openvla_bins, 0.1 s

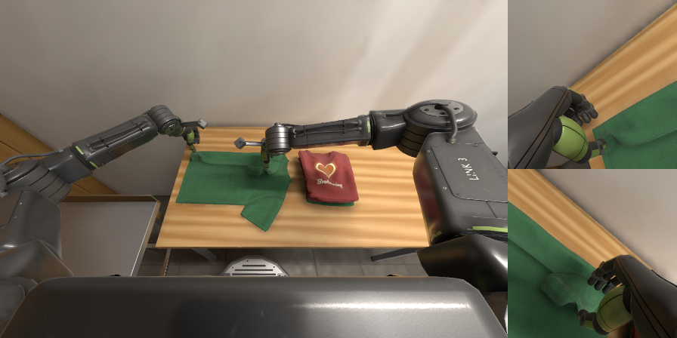R 45 -30 653, -1 64 77, -1 -77 64, 41, tips 15 19 124, 21 75 125, 4 75 125, -13 76 122, -27 78 109. L -242 -99 699, 0 63 78, 1 78 -63, 34, tips 15 -22 124, 21 -71 125, 4 -71 125, -12 -72 122, -27 -73 109. Base. Head 0 55. Camera 599, 0 -57 -82

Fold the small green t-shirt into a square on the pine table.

128 130 132 127 128 128 110 128 128 128 128 128 128 128 128 128 128 128 128 128 128 128 128 128 128 128 128 128 91 128 128 128 128 128 128 128 128 128 128 128 128 128 128 128 128 128 128 128 128
